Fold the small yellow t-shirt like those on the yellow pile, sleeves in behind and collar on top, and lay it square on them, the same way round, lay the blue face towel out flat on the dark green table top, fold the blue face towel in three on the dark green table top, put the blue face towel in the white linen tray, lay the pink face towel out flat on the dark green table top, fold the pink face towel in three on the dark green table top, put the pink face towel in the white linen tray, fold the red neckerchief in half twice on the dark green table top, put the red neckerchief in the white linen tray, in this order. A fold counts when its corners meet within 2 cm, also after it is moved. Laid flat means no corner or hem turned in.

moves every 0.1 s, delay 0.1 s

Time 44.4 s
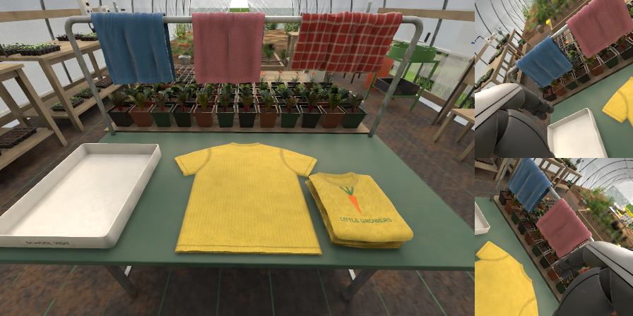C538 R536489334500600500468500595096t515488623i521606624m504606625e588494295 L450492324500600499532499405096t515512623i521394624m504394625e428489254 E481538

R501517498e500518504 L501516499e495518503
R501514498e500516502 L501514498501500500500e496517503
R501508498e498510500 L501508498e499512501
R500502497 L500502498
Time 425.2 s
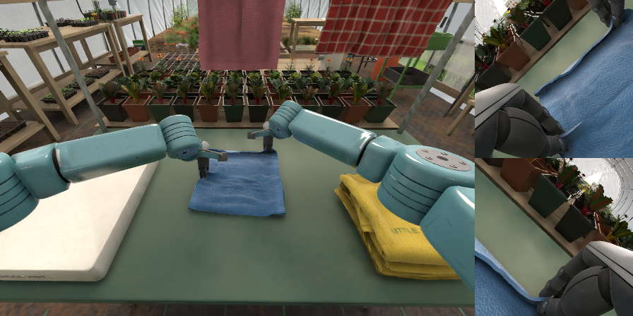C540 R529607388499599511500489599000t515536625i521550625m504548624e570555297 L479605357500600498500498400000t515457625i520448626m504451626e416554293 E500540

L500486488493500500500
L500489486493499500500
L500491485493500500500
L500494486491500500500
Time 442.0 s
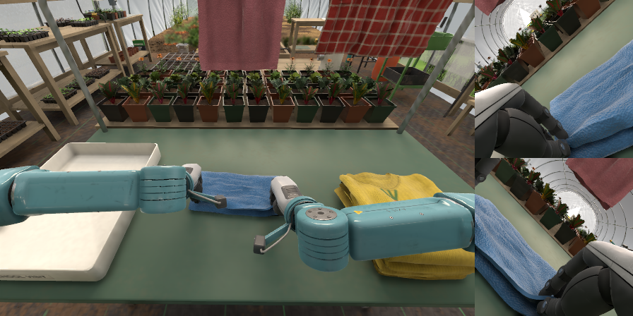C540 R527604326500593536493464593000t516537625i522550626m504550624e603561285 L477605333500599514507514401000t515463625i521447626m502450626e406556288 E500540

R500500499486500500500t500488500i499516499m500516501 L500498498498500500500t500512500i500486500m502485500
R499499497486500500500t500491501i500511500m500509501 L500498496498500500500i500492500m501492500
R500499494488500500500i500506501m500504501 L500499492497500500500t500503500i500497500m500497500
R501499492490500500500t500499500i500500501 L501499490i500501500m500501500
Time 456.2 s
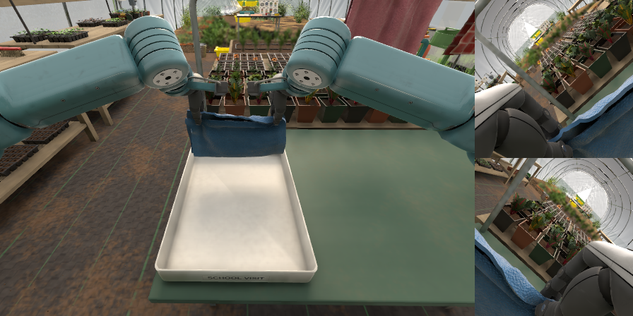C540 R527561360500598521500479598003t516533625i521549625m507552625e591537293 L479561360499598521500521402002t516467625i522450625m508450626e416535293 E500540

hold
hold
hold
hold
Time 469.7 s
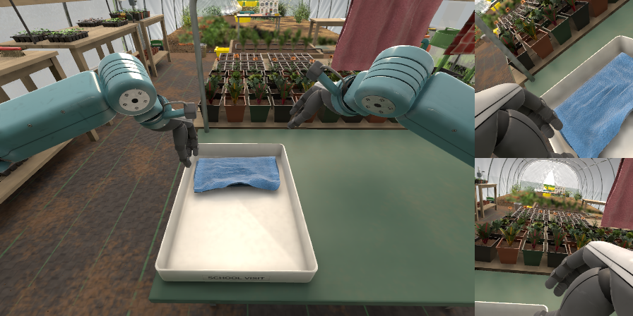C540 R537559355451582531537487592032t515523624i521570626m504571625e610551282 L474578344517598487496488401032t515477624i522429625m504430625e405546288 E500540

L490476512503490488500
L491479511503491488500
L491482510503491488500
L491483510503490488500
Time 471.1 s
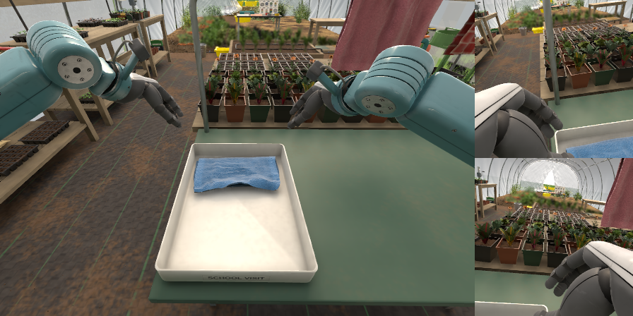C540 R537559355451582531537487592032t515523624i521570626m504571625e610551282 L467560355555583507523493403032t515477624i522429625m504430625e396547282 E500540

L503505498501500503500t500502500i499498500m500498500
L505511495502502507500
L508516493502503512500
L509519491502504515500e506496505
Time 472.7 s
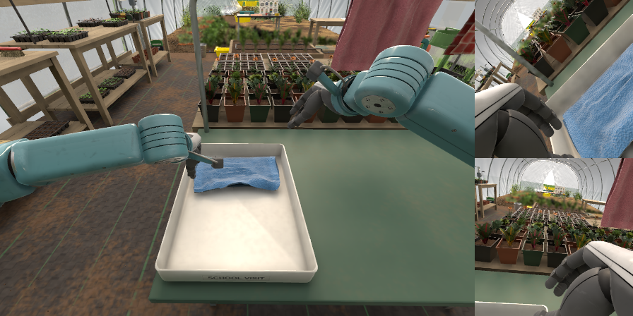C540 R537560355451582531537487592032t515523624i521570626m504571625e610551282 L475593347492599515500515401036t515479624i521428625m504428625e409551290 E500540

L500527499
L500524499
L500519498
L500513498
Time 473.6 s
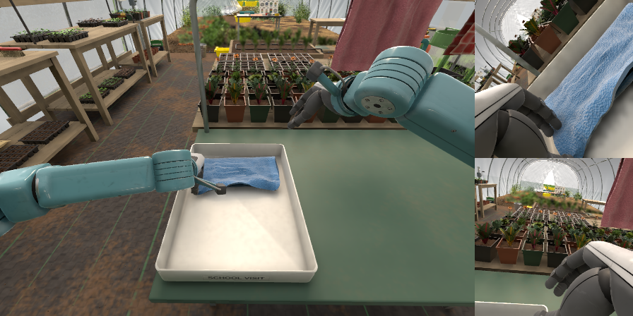C540 R537560355451582531537487592032t515523624i521570626m504571625e610551282 L475606346491598516500516401036t515479624i521428625m504428625e410558289 E500540

L499504501
L499506501
L499505501
L500504500i501500500
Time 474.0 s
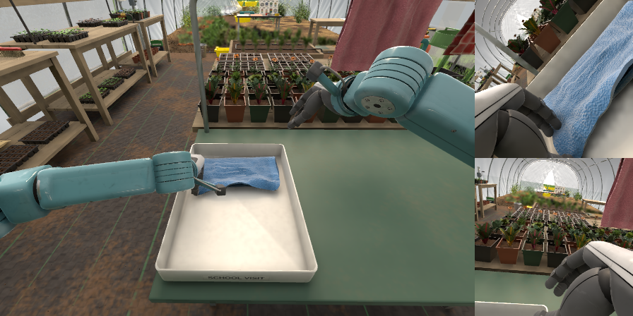C540 R537560355451582531537487592032t515523624i521570626m504571625e610551282 L475608346491598516500516401036t515478624i521428625m504428625e409559289 E500540

L500503500
hold
L499502500
Lt501501500m499500501
hold
L500502500
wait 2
L500502501t500496500i500505500m500506499
L500502502502500500500
L500501502503500500500i500505500m501506500
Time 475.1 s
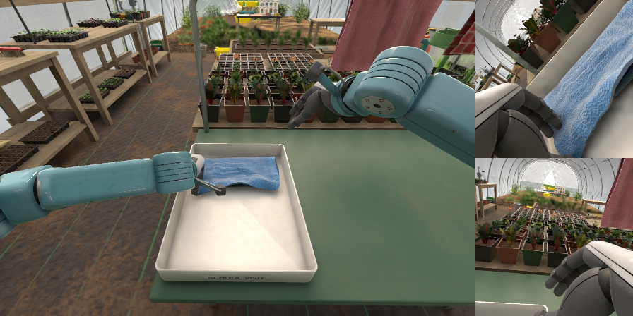C540 R537560355451582531537487592032t515523624i521570626m504571625e610551282 L475608346491598516500516401034t515478624i521429625m504429626e410559289 E500540

L500501502503500500500t500496500i500505500m501504500
L500502503503500500500
L500502503503500500500t500496500
Lt501496499i500504499m500502499
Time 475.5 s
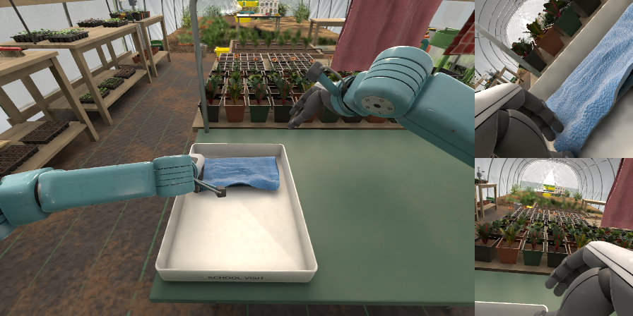C540 R537560355451582531537487592032t515523624i521570626m504571625e610551282 L475608348492597521500521402025t515474624i521434626m504435625e409560289 E500540

Lt502485496i499511497m500506498
Lt502478493i499515495m500508497
Lt501484495i499512496m500506498
Lt500493498i500506498
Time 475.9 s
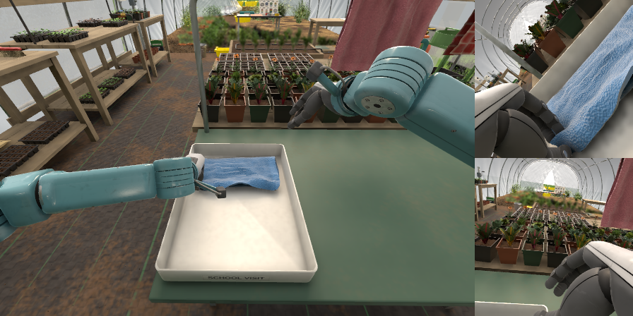C540 R537560355451582531537487592032t515523624i521570626m504571625e610551282 L475608348492597522500522403008t516463622i521441624m505440624e409560289 E500540

Lt500499500i500502500m500501500
Lt500502501i500501501m500501501
Lt500503502i500500501
Lt500503502
Lt500503501
hold
Lm500501501
L500497499t500503501i500499501
L500491497
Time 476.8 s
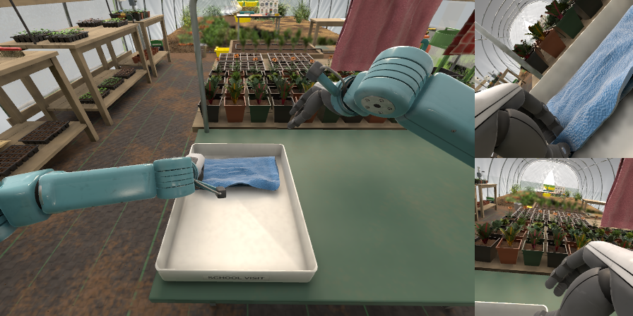C540 R537560355451582531537487592032t515523624i521570626m504571625e610551282 L475608348492597522500522403007t516464623i521443624m504442625e409560289 E500540

L500483495t500503501
L501474494
L503469494
L503469494t500503501i500494500m500493500
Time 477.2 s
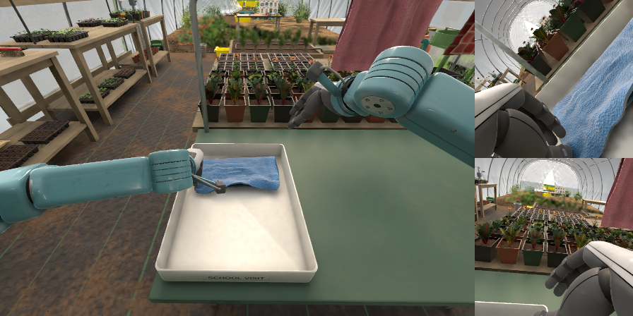C540 R537560355451582531537487592032t515523624i521570626m504571625e610551282 L475601346492597522500522402010t516467624i521442625m504442625e409557289 E500540

L502471495501500499500e501483503
L501482497e499488501
L500493499500499499500
hold
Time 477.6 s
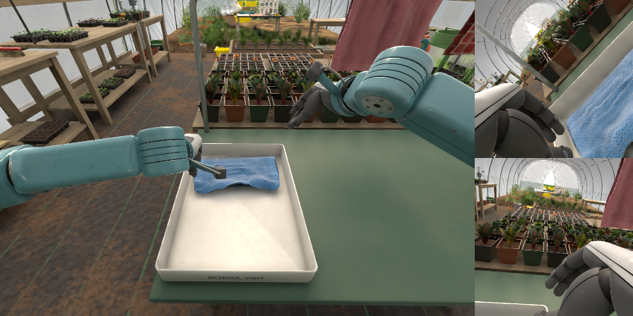C540 R537560355451582531537487592032t515523624i521570626m504571625e610551282 L476589344492597523500523403019t515470625i521436625m504436625e408552290 E500540

hold
R501499501500501502500 L498494500500499496500t500503500i500497500m500498500
R501498501500502504500 L497487501501497492500t500507500i500494500m500494500
R502498503501503506500 L494481503501495489500
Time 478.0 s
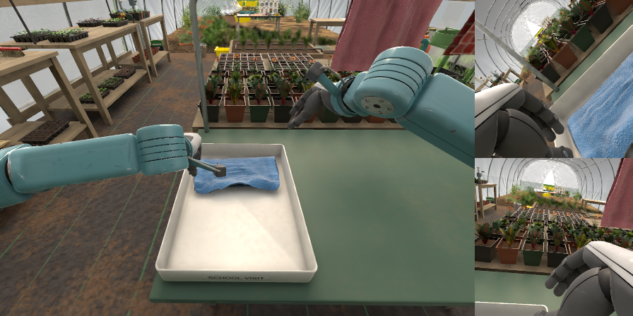C540 R537560355451581531537487592032t515523624i521570626m504571625e610551282 L476588344495597523502523403020t515470625i521435625m504435625e408552289 E500540

R503497504501503508500 L493478505501494486500
R503496506501504509500 L492476507502494484500
R503496506501504509500 L492476508502494484500
R503496507501504509500 L492477510501494484500
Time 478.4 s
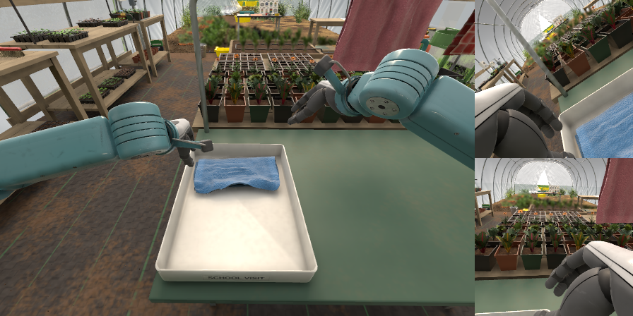C540 R538558357444575534543491590032t515523624i521570626m504571625e611553281 L474579346512596525515523404032t515477625i521430625m504429625e403551287 E500540

R504495508500504509500 L492478511501493485500e490496494
R503495509500504509500 L491479512502493485500
R503495509501504508500 L491479512502494484500
R503496507501504508500 L492484511501494484500
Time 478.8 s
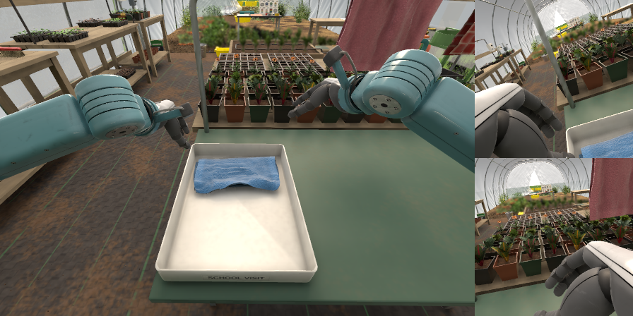C540 R539556361436567538549497587032t515523624i521570626m504571625e611555280 L471569351531591529529520406032t515477625i521430625m504429625e398550284 E500540

R502497506501504509500 L494488509501494484500
R503498506501504509500 L494490509502493485500
R502497507501504509500 L494490509502493485500
R502498507501504509500 L494490510502494484500
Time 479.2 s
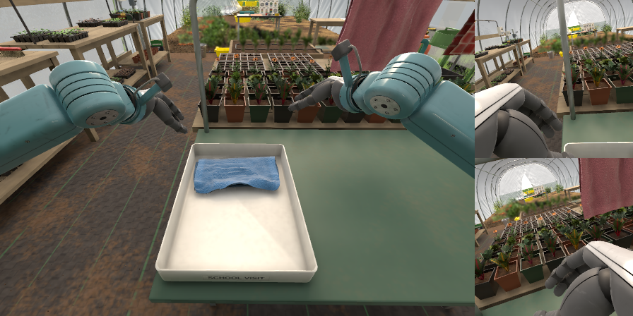C540 R540554364431558543554502584032t515523624i521570626m504571625e611557280 L469563356548580534541513410032t515477625i521430625m504429625e396552281 E500540

R502497507501504509500 L494491511502494484500
R502497507501504508500 L494491512502493484500e497504496
R502497508501504508500 L494491512501493484500
R503496509501504509500 L494491513501494485500
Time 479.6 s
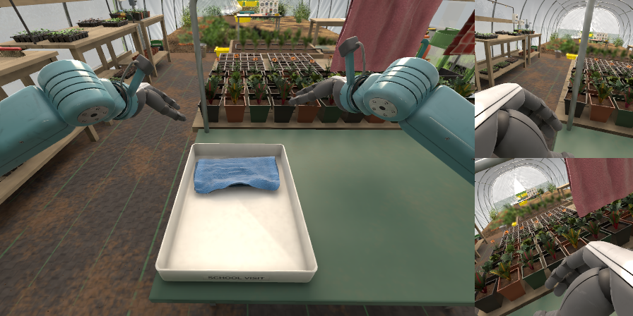C540 R541552367426548548558508581032t515523624i521570626m504571625e610560280 L466558361562566542552505415032t515477625i521430625m504429625e394555279 E500540

R503497509500504509500e498502501 L494492514502494485500
R502497509500504509500 L495492514502494484500
R502496509501504508500 L495491515502493484500
R502496510501504508500 L495491516501493484500
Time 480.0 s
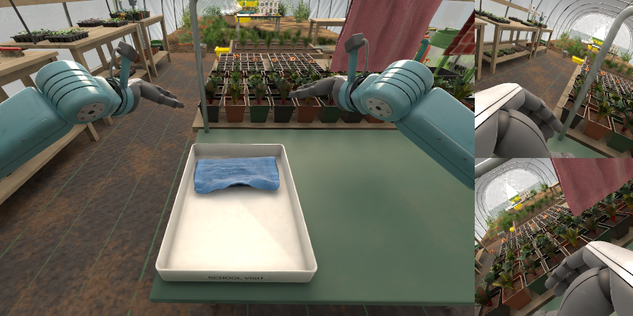C540 R542551371424538553561516578032t515523624i521570626m504571625e609561280 L464554367572550549560493420032t515477625i521430625m504429625e394558279 E500540

R502496510501504509500 L494492516501494485500
R503496510501504508500 L494493515502494486500
R502497509501504507500 L495493514502494487500
R502497507500503506500 L496495511501495489500
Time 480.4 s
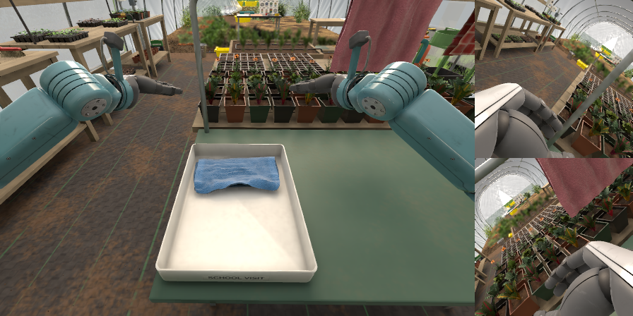C540 R542548376423527557563522574032t515523624i521570626m504571625e607564281 L462549374576532557564480425032t515477625i521430625m504429625e397561280 E500540

R501498505500502504500 L498496508501497492500
hold
R500500500500500501500
R500500500 L500500500
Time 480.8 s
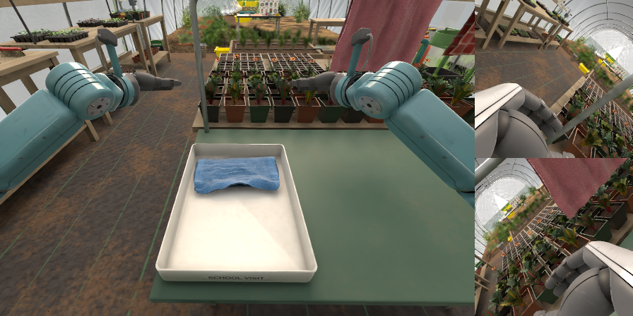C540 R543547378423522560564526572032t515523624i521570626m504571625e606565282 L461547378576522561565474428032t515477625i521430625m504429625e399563281 E500540

hold
hold
B501495500
B502487500
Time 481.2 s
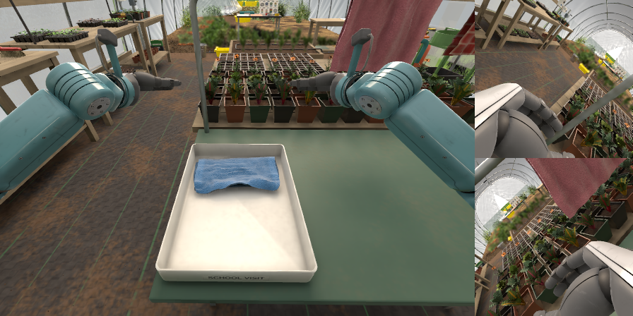C540 R543547378423522560564526572032t515523624i521570626m504571625e606565282 L461547378576522561565474428032t515477625i521430625m504429625e399563281 E500540

B504477500
B505468500
B506460501
B508452501
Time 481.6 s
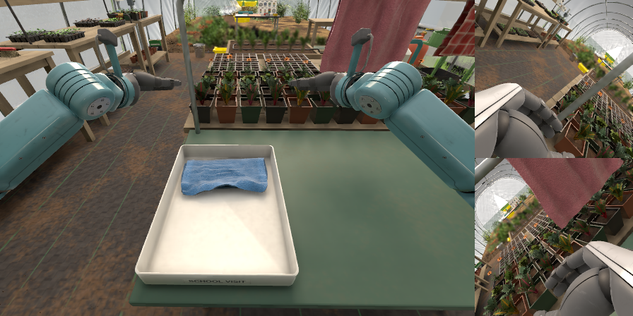C540 R543547378423522560564526572032t515523624i521570626m504571625e604565282 L461547378576522561565474428032t515477625i521430625m504429625e397563281 E500540

B509446501
B509441501
B510438501
B510436500
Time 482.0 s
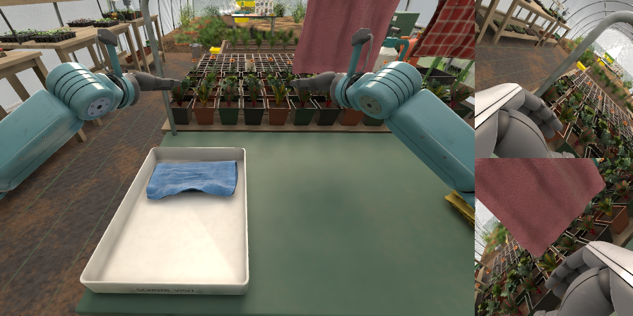C540 R543547378423522560564526572032t515523624i521570626m504571625e602565281 L461547378576522561565474428032t515477625i521430625m504429625e395563280 E500540

B511434500
L500500500 B511434501
B510436501
B509439501
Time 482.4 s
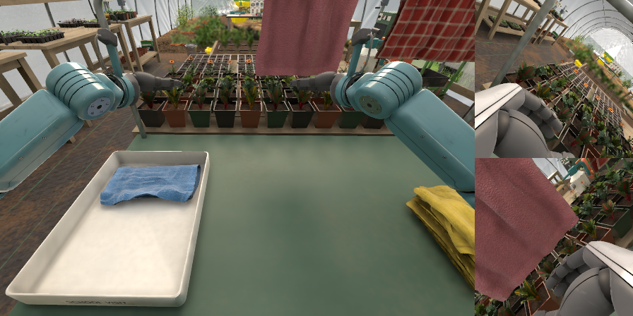C540 R543547378423522560564527572032t515523624i521570626m504571625e602565281 L461547378576522561565474428032t515477625i521430625m504429625e395563280 E500540

B509442501
B509448501
B508454500
B506462500
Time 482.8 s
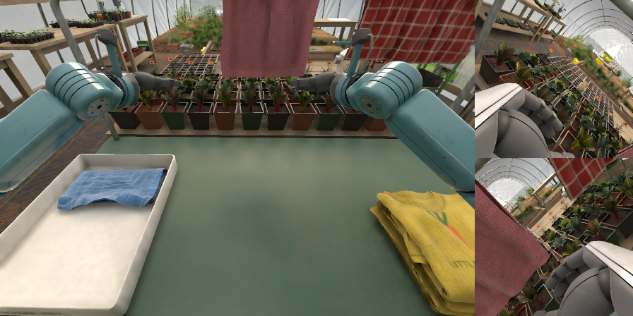C540 R543547378423522560564527572032t515523624i521570626m504571625e603565282 L461547378576522561565474428032t515477625i521430625m504429625e396563280 E500540

B504470500
B503479500
B502488500
hold
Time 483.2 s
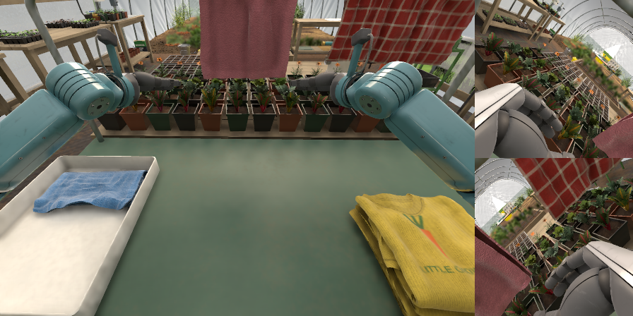C540 R543547378423522560564527572032t515523624i521570626m504571625e605565282 L461547378576522561565474428032t515477625i521430625m504429625e398563281 E500540

hold
R498499504t500501500i500499500m500499500 L503500506t500499500i500501500m500501500 B500500500
R498499510 L509500513
R497499516 L516501520
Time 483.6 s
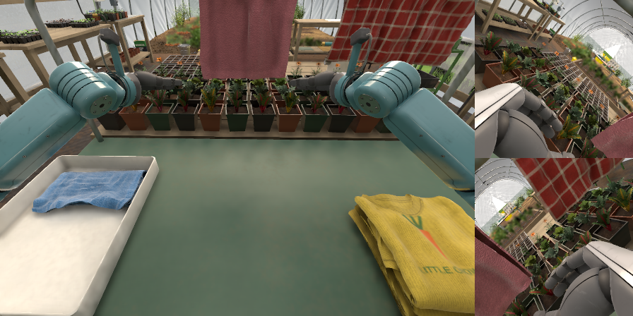C540 R543547379423522560564526572031t515524624i521570626m504570625e605565283 L462547379576522561565474428031t515476625i521430625m504430625e400563282 E500540

R495498519 L517501524
R494498519 L517500525
R495498517500501500500 L516501523
R497499513 L512500518
